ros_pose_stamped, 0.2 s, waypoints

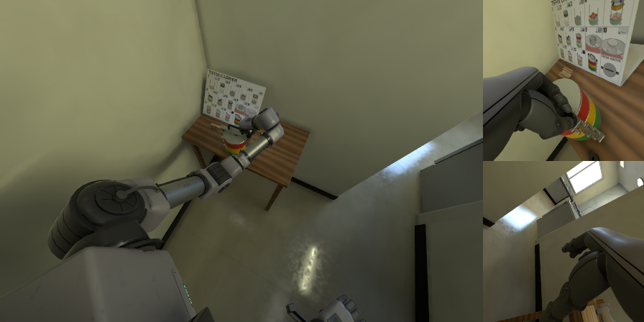R 363 -267 156, 26 -40 -88, 96 2 27, 96, tips 15 -12 123, 26 105 124, 5 106 125, -16 106 122, -40 102 103. L 554 491 210, 1 0 -100, 15 -99 0, 6, tips 15 -37 124, 21 -58 125, 5 -57 125, -11 -40 66, -27 -38 59. Base. Head 55 60. Camera 198 55 883, 28 41 -87, 82 -57 0
right_pose: {position: {x: 0.3630, y: -0.2669, z: 0.1562}, orientation: {x: 0.699, y: 0.671, z: -0.049, w: 0.242}}
right_gripper: {position: 0.0960}
right_thumb: {thumb_x: 0.0150, thumb_y: -0.0121, thumb_z: 0.1231}
right_index: {index_x: 0.0259, index_y: 0.1054, index_z: 0.1244}
right_middle: {middle_x: 0.0050, middle_y: 0.1063, middle_z: 0.1253}
right_ring: {ring_x: -0.0161, ring_y: 0.1062, ring_z: 0.1217}
right_little: {little_x: -0.0397, little_y: 0.1020, little_z: 0.1032}
left_pose: {position: {x: 0.5536, y: 0.4914, z: 0.2097}, orientation: {x: 0.997, y: 0.077, z: 0.004, w: 0.001}}
left_gripper: {position: 0.0057}
left_thumb: {thumb_x: 0.0148, thumb_y: -0.0366, thumb_z: 0.1241}
left_index: {index_x: 0.0214, index_y: -0.0577, index_z: 0.1254}
left_middle: {middle_x: 0.0050, middle_y: -0.0568, middle_z: 0.1251}
left_ring: {ring_x: -0.0113, ring_y: -0.0403, ring_z: 0.0661}
left_little: {little_x: -0.0271, little_y: -0.0378, little_z: 0.0595}
base: {forward: 0.0000, left: 0.0000, turn_left: 0.000}
head: {pan: 0.967, tilt: 1.049}

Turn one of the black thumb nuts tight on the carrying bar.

right_pose: {position: {x: 0.3617, y: -0.2669, z: 0.1562}, orientation: {x: 0.699, y: 0.671, z: -0.049, w: 0.241}}
right_thumb: {thumb_x: 0.0150, thumb_y: -0.0120, thumb_z: 0.1231}
left_pose: {position: {x: 0.5511, y: 0.4903, z: 0.2030}, orientation: {x: 0.958, y: -0.287, z: 0.001, w: -0.001}}
left_gripper: {position: 0.0059}
left_thumb: {thumb_x: 0.0152, thumb_y: -0.0362, thumb_z: 0.1249}
left_index: {index_x: 0.0216, index_y: -0.0580, index_z: 0.1257}
left_middle: {middle_x: 0.0050, middle_y: -0.0571, middle_z: 0.1255}
left_ring: {ring_x: -0.0114, ring_y: -0.0403, ring_z: 0.0662}
left_little: {little_x: -0.0271, little_y: -0.0378, little_z: 0.0596}
base: {forward: 0.0004, left: 0.0002, turn_left: 0.000}
